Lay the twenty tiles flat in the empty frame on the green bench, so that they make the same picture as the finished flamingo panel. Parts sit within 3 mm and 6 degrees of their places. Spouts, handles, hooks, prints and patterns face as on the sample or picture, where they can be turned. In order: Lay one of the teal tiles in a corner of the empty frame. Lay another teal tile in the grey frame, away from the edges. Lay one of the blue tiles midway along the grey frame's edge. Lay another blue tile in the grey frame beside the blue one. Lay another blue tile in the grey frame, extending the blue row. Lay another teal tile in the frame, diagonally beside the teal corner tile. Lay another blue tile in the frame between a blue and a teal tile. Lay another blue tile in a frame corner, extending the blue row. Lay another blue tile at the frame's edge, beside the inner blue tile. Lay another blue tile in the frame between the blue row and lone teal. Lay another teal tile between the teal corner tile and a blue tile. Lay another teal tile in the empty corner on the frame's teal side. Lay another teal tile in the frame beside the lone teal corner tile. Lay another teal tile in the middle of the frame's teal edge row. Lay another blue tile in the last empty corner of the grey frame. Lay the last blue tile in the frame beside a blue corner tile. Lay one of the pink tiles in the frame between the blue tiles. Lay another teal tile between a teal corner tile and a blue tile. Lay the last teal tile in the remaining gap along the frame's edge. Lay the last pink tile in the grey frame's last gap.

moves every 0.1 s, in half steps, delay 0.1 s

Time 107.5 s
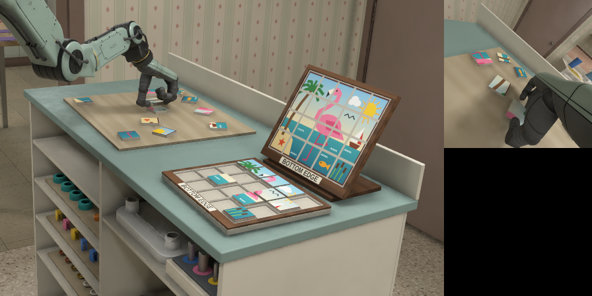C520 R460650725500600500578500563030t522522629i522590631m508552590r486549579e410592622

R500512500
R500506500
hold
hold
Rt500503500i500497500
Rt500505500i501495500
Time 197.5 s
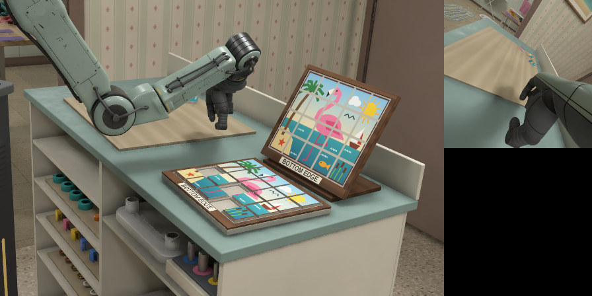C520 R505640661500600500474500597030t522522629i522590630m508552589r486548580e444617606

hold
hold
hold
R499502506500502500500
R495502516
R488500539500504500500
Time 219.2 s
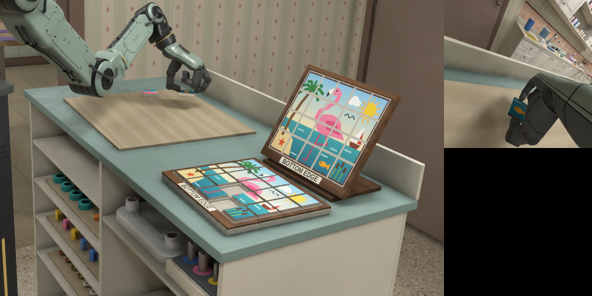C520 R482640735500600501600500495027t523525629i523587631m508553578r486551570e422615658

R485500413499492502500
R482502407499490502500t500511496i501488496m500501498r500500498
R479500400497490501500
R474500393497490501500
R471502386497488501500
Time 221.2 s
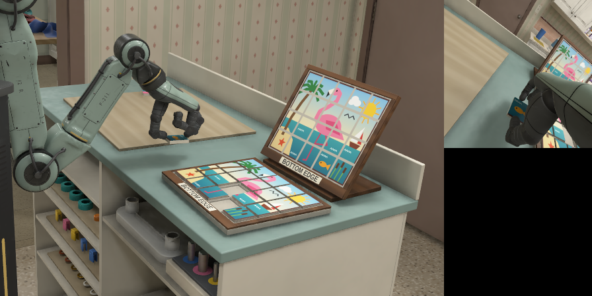C520 R483640626500600501591500540027t523525629i522587631m508554576r486552567e404647591

R547500419498494499500
R549498413498496499500
R549500408498496499500
R549500401498496499500
R547500395498496499500
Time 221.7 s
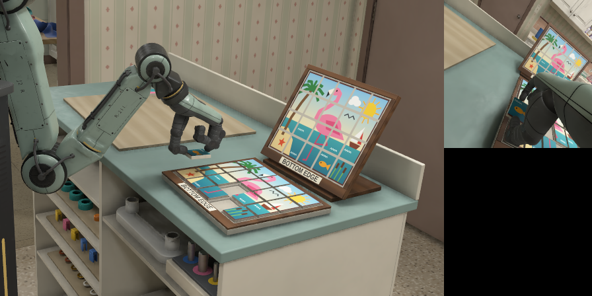C520 R496640604500600501589500545027t523525629i522587631m508554576r486552567e412646588

R546502390498496499500
R544504386497496501500
R538508387497496501500
R533512396498496499500
R526514415
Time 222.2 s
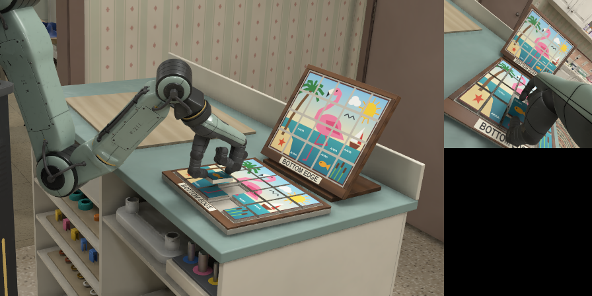C520 R509642571500600500587500549027t523525629i522587631m508554576r486552567e425642575

R520514437
R510512464
R504508482
R501504494
R500502500
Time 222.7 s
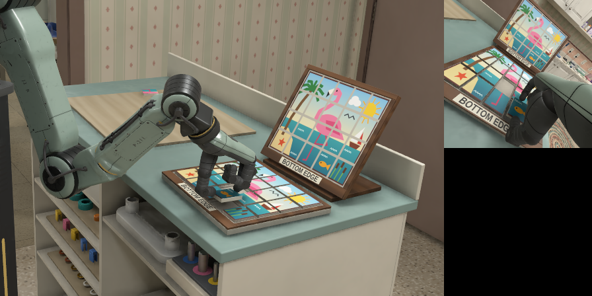C520 R512645561500600500587500549027t523525629i522587631m508554576r486552567e427641571

hold
R499500502500498500500
hold
Rt499511496i502488496
R500506500
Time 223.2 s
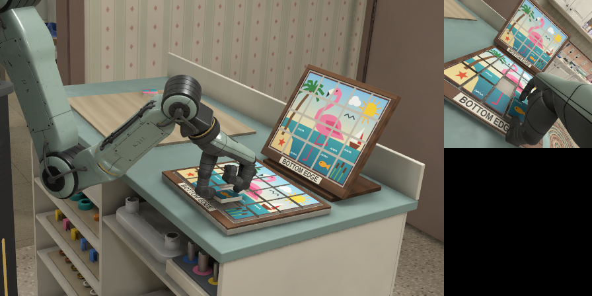C520 R511645562500600500587500550027t522525629i522587631m508554576r486552567e427641572

R500514500500498500500
R500516500
R500514500
R500512500
R499510502
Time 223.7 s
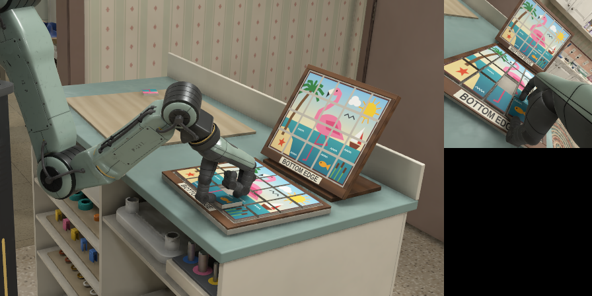C520 R512649562500600500586500551027t522525629i522587631m508554576r486552567e425642572

hold
hold
R500506500t500507498i501493498
Rt500501500i500499500
Rt500499500i500501500
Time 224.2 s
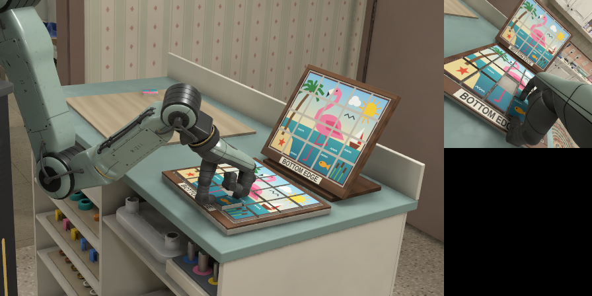C520 R512649562501600500586499551027t522525629i522587630m508554576r486552567e425642572

hold
Rt500498500i500502501
hold
R497502501i500503501
R499496502i499503501
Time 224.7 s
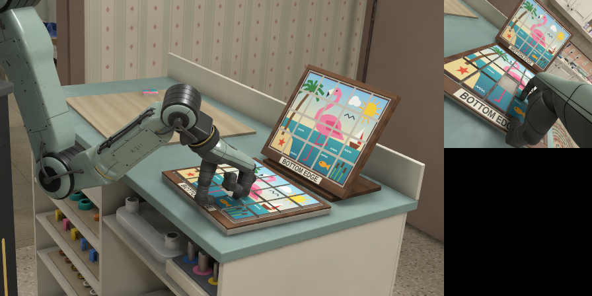C520 R511649561501600500586500551030t521523629i522588630m508554576r486552567e425642572

R499488502i499503501
R499478502m500500501r500499501
R495472511i500499500m500499506r500498506
R491468530t500500499m500498509
R481470554m500498509r500499507
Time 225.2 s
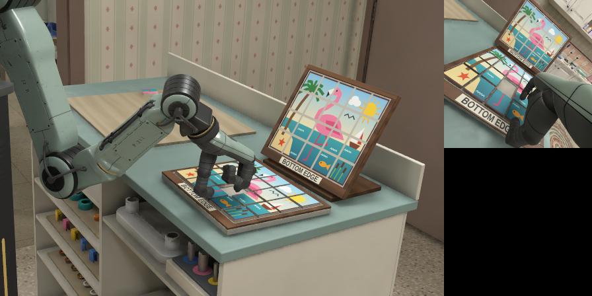C520 R510644565500600500586500551030t522522629i522590631m508553581r486550572e427641572

R471478583m500500507r500499506
R461488603502502501500r500499505
R455494616m499500503r500499503
R454498617r500500502
R454500615500502500500m500500501
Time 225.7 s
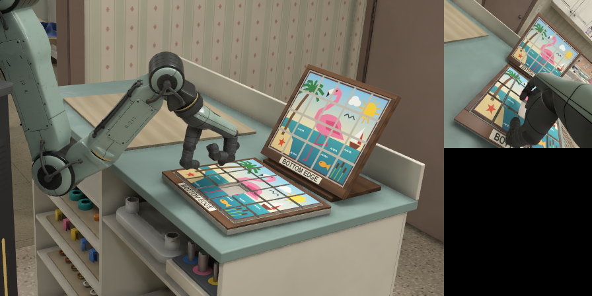C520 R500640592500600500587500550030t522523628i522590631m508552589r486548579e418645583

R453502612
R453500605
R455500597502500501500
R458500592503502499500
R459500587
